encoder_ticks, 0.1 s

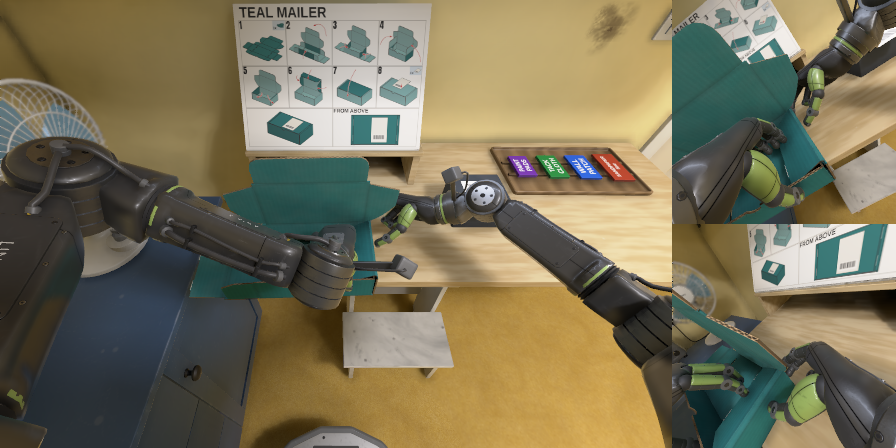R joints 47 40 -55 82 107 -50 13, 511 -78 918, -39 74 -55, 91 39 -12, 45, tips 15 17 125, 24 76 125, 6 77 125, -10 40 66, -21 39 59. L joints 88 17 -110 121 32 -84 116, 425 -23 925, 15 -12 -98, -99 2 -15, 70, tips 15 -3 124, 21 -88 126, 4 -87 125, -13 -83 121, -27 -85 109. Torso joints 444. Base. Head 0 49. Camera 102 -1 1411, 66 0 -75, 0 -100 0
2588,2505,1421,2980,3269,1482,2196,45,15,17,125,24,76,125,6,77,125,-10,40,66,-21,39,59,3053,2238,799,3420,2409,1094,3373,70,15,-3,124,21,-88,126,4,-87,125,-13,-83,121,-27,-85,109,444,0,0,2048,2049,2602

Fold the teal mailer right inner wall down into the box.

2587,2504,1421,2980,3271,1480,2193,44,15,17,125,24,74,125,6,77,125,-10,40,65,-22,39,60,3047,2243,798,3419,2404,1103,3374,67,15,-6,124,21,-87,126,4,-86,126,-13,-83,121,-28,-85,109,444,0,0,2048,2050,2602
